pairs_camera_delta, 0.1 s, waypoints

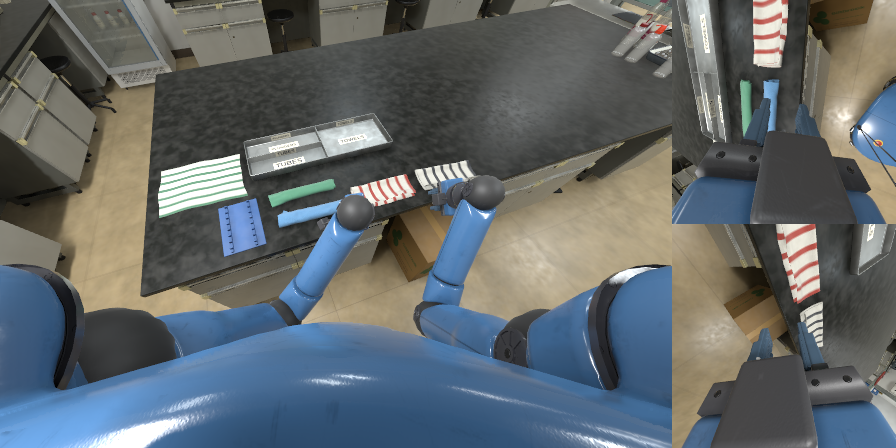R 313 -76 708, -3 -4 100, -15 -99 -5, 38. L 65 -36 685, 11 -6 99, 15 99 4, 38. Base. Head 0 60. Camera 1569, 0 -50 -87

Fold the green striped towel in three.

R: position x=-2 y=+1 z=+0 rotation rx=+0.0 ry=+0.1 rz=+0.0 | L: position x=-1 y=+0 z=+0 rotation rx=+0.2 ry=-0.1 rz=+0.1 | base forward=-40 left=+75 turn_left=-2.6
